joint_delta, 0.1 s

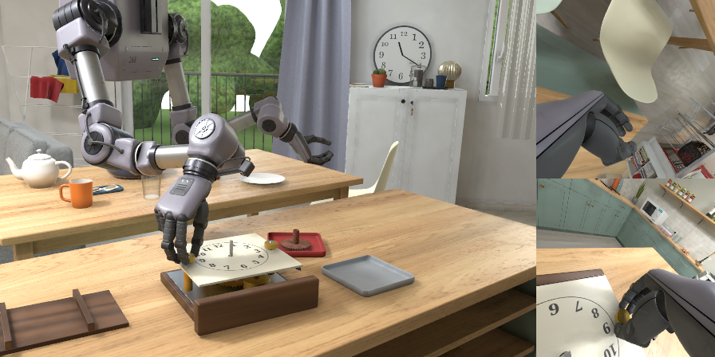R joints 24 24 73 -16 -99 87, 488 -561 945, 0 0 -100, -18 -98 0, 22, tips 14 27 124, 22 64 125, 5 64 125, -12 43 55, -28 40 51. L joints 4 4 111 154 69 34, 558 309 999, 84 55 4, -3 -2 100, 17, tips 15 -31 124, 22 -62 125, 5 -63 125, -12 -63 121, -32 -64 109. Torso joints 537. Base. Camera 891 -1374 1301, -29 93 -23, 95 31 2

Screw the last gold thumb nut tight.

R397557629603623300504t500498500i500502500m500503500r500499501l500500500 L500499500499500500499t500500500i500500500m500499500r500500500l500501499 B500500500
